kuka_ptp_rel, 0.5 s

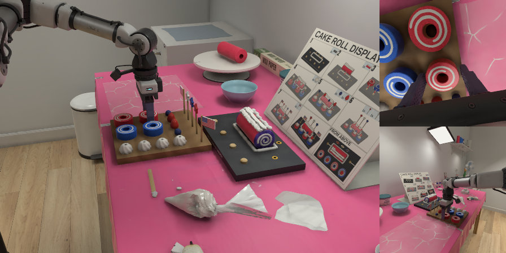R joints -87 99 102 119 -92 -75 -30, 611 208 795, 0 0 -100, 2 100 0, 65. Torso joints 580. Base. Camera 455 -801 1280, 24 86 -46, 96 -28 -1

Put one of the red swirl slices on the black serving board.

PTP_REL {A1 0.00, A2 -0.04, A3 0.02, A4 0.00, A5 0.05, A6 0.00, A7 -0.02}
GRIP(57.7)
